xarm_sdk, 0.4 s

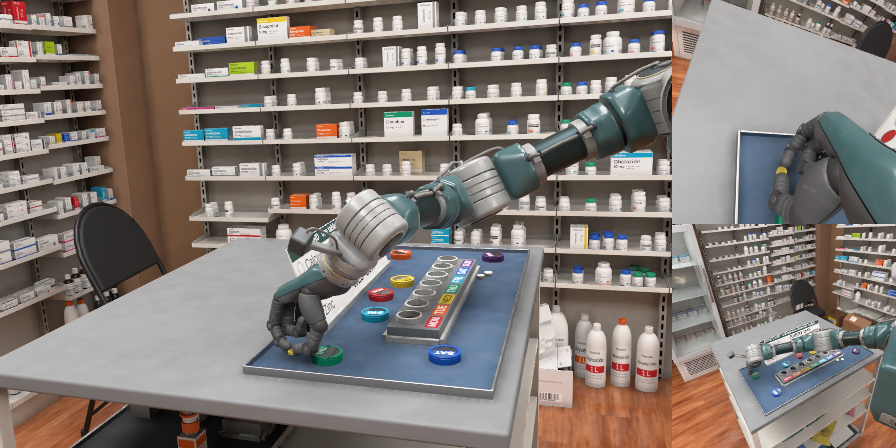R 693 -4 11, 18 14 -97, 62 -79 1, 1, tips 18 34 107, 19 56 108, 7 43 71, -10 40 63, -21 40 57. Base. Camera 700 883 379, -9 -97 -21, -99 10 -5
arm.set_servo_cartesian([693.1, -4.0, 11.0, 179.6, -13.1, 38.3])
arm.set_gripper_position(9)
arm.move_thumb(18.0, 33.6, 106.6)
arm.move_index(19.1, 55.8, 108.2)
arm.move_middle(6.5, 43.4, 70.6)
arm.move_ring(-9.8, 39.6, 63.0)
arm.move_little(-21.0, 39.5, 56.6)
base.move(0.0, 0.0, 0.0)

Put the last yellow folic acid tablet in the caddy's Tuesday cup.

arm.set_servo_cartesian([633.5, -38.3, 46.0, 179.7, -13.0, 38.5])
arm.set_gripper_position(2)
arm.move_thumb(17.0, 35.6, 105.6)
arm.move_index(18.9, 52.8, 107.1)
arm.move_middle(6.5, 43.5, 67.0)
arm.move_ring(-9.8, 40.5, 60.5)
arm.move_little(-21.0, 40.0, 54.7)
